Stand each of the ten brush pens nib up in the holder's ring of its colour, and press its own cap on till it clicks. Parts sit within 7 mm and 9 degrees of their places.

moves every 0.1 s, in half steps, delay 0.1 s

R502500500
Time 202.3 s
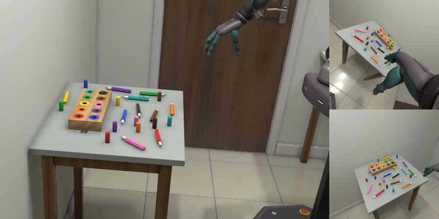C527 R568636654500600500401500484096t515488623i521606624m504606625r487607622l472604602e667536647

B503500499
B511499497
B522497493
B534496490
B544495487
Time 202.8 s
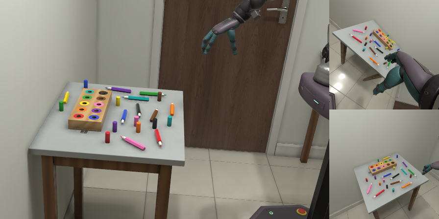C527 R564636655500600500401500485096t515488623i521606624m504606625r487607622l472604602e663536647

B552494484
B558493482
B563492480
B567492479
B569491479
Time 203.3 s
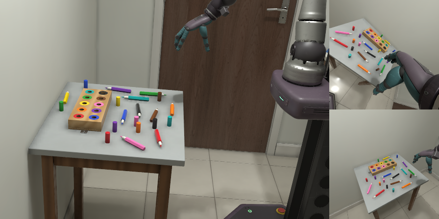C527 R532636663500600500400500492096t515488623i521606624m504606625r487607622l472604602e630536648

B568492479
B565492480
R502498500 B561493481
B555493483
B548494485
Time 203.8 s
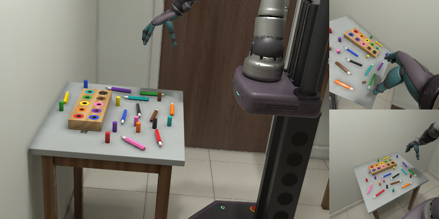C527 R504636672500600500400500499096t515488623i521606624m504606625r487607622l472604602e603536650

B539495488
B528497491
B517499495
hold
hold
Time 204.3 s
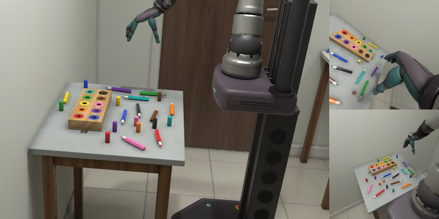C527 R490636678500600500400500502096t515488623i521606624m504606625r487607622l472604602e586536652

hold
hold
hold
hold
hold
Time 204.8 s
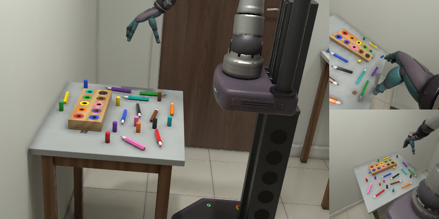C527 R490636677500600500400500502096t515488623i521606624m504606625r487607622l472604602e586536653

hold
Rm500498500
Ri498500500m500481499r500489501l500498501
Ri496500500m500456485r500458494l502476507
Ri495500500m502444462r502436467l506446496
Rm502457456r503447447l507438468
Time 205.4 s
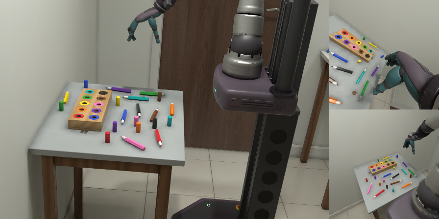C527 R490636677500600500400500502081t515488623i518606624m504563611r488565615l474579609e586536653

Ri498500500m502481467r502475452l504460454
Rm501495486
Rm500498493l501500485
Rt500501500i499499500m500500495r500500498l501500494
R500500500500498500500t500511501i499489501l501500496
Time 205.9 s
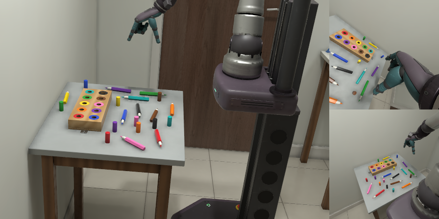C527 R490636677500600500400500502071t515488623i515605624m506543576r490540567l479539563e586536653

R496500501500496500500t500512501
R489498506498486500500t500514499i500485496
R479498511498474500500t500512494i500487489
R470498517496462501500t500513486i501486483
R463502522496452499500t500511484i501489486
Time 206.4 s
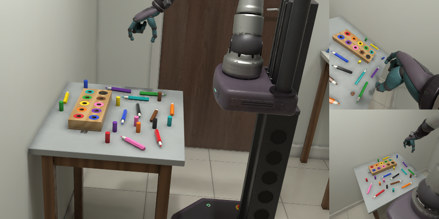C527 R488636678500600499400500493042t515507621i515584618m506544574r490540567l479539560e585537657

R457510525496448499500t501510488i502490493
R455522525496446499500t501512494i501490498
R455542523496446499500t501510498i501490500
R455566523496446499500t501510499i500495500
R455586523496446499500t500502500i500499500
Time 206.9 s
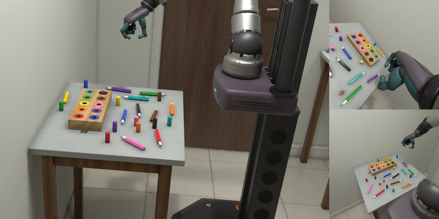C527 R479640683502600497409500458017t517524607i517568608m506544574r490540567l479539560e580549678

R455600523496446499500t500502499i501495498m500500499r500501498l500500499
R457604523496446499500t500498500i500498500m500500501r500501500l501500500
R457606521497446496500t501502500m500500501l501500500
R457606521497446496500t501506498i501494498m500500499r500500499l500500499
R455606521497446496500t501514495i502487494m500500497r500500497l500500497
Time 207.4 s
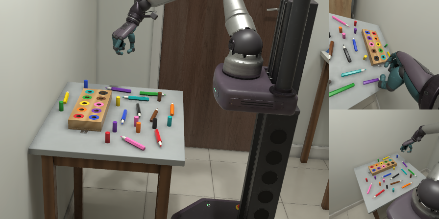C527 R469662688506600495434500425011t517528606i518565607m506544574r490541566l479539559e560576698

R455606521497446496500t500502499i500497499m500500499r500500499l500500499
R455606521497444496500t500497502i499506503m500500502r500500501l500500501
R456606519499446496500m500500502
R458604519499448496500t500496502
R466598515500456498500
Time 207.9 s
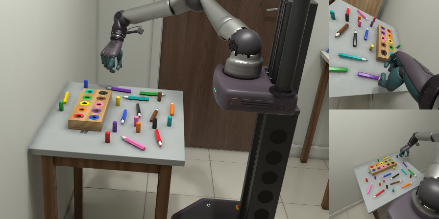C527 R460684693510599496467499406010t518529606i518565608m506544574r490540566l478539559e538602698

R476588512500468498500
R487568506502480500500
R494546503502490500500
hold
hold
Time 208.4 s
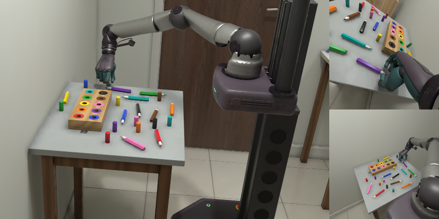C527 R456698695512599497482500402011t518528607i518566608m506544574r490540566l478539559e527616692

hold
R502500498
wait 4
R504496497
hold
hold
hold
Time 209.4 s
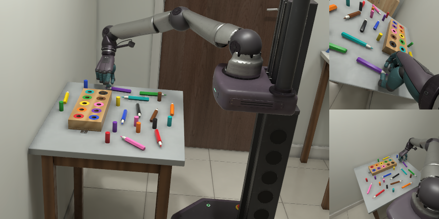C527 R456698695512599498482500402011t518528607i518566608m506544574r490540566l478539559e528616692

hold
R502500498
R500504500
R500510500
R500512500
R500514500
R500514500
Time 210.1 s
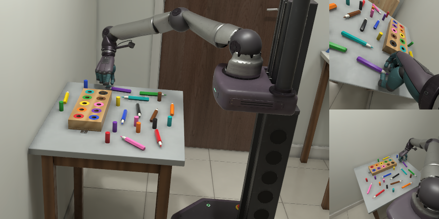C527 R456700695512599498482500402011t518528607i518566608m506544574r490540566l478539559e527618692

R500514500
R500514498
R500514498
R502514498
R502514500
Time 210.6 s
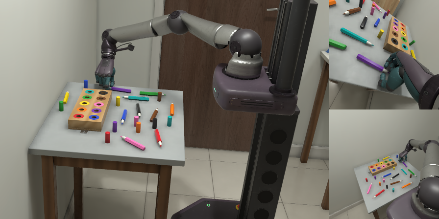C527 R456703695512599498482500402011t518528607i518566608m506544574r490540566l478539559e526620691

R502514500
R502498498
hold
hold
hold
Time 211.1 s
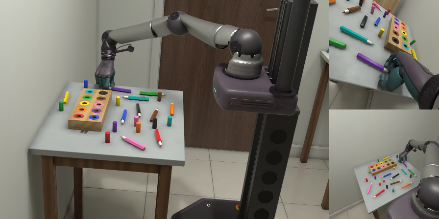C527 R456704695512599498482500402011t518528606i518566608m506544574r490540566l478539559e526621691

Rt499500500
hold
Rt499505500i500495500
Rt500505500
Ri501495500
R502500500i501495500
Ri501495500m500500501
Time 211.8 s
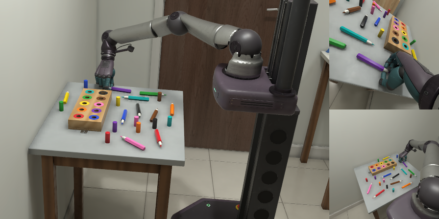C527 R456704695512599498482500402004t517533606i518561608m506543574r490540566l478539559e526621691

Rt500501500i500495500
Rt500502500i500497500
Rt501500499i500499499
Rt501503498i501497498m500500497r500500498l501500498
Rt501504497i501496497r500500497
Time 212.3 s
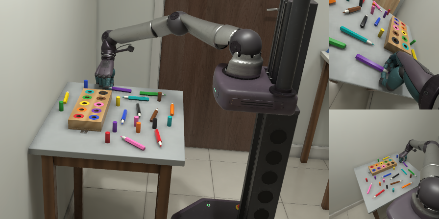C527 R456704695512599498482500402001t517534606i518557608m506543574r490540566l478539559e526621691

Rm500500497l501501497
Rt500505498i500495498m500500497r500500497
Rt500504499m500500497r500500497l501500498
Rm500500497l500500498
Ri501495498m500500497r500500497l500500498
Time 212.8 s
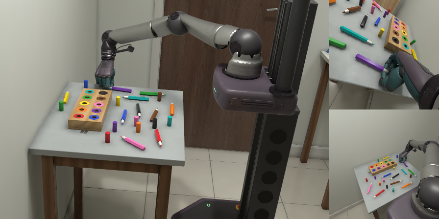C527 R456704695512599498482500402000t517535606i519556607m506543569r490540561l479540556e526621691

hold
Rm500500497r500501497l500501498
R504494499
R504488499m500500497r500501498l500501498
R503470491501504506500
